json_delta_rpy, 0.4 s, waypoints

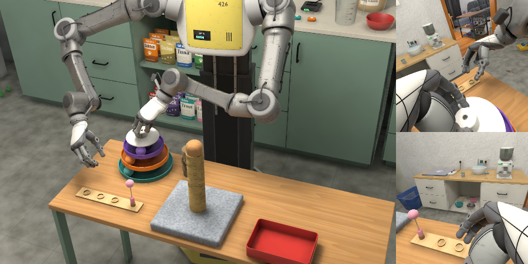R 544 -354 843, 8 60 -80, 99 -13 0, 44, tips 14 20 134, 26 81 135, 6 81 135, -11 44 71. L 411 -221 894, -10 -30 -95, -92 38 -3, 29, tips 15 -27 134, 26 -73 136, 6 -72 135, -11 -46 60. Camera 1925 423 1988, -79 -23 -56, -24 97 -4

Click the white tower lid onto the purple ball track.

{"right": {"position": {"x": -0.2, "y": 0.0, "z": 0.1}, "grip": 0.43, "thumb": {"thumb_x": 0.1, "thumb_y": -0.1, "thumb_z": 0.1}, "index": {"index_x": 0.0, "index_y": 0.1, "index_z": 0.0}, "middle": {"middle_x": 0.0, "middle_y": 0.1, "middle_z": 0.0}, "ring": {"ring_x": 0.0, "ring_y": 0.0, "ring_z": 0.1}}, "left": {"position": {"x": 0.0, "y": 0.3, "z": 2.6}, "rotation": {"roll": -0.1, "pitch": 0.1, "yaw": 0.0}, "grip": 0.14, "thumb": {"thumb_x": 7.0, "thumb_y": -43.0, "thumb_z": -19.0}, "index": {"index_x": -3.0, "index_y": 22.4, "index_z": -7.9}, "middle": {"middle_x": -0.6, "middle_y": 20.6, "middle_z": -9.4}, "ring": {"ring_x": 0.0, "ring_y": 0.0, "ring_z": -0.1}}}
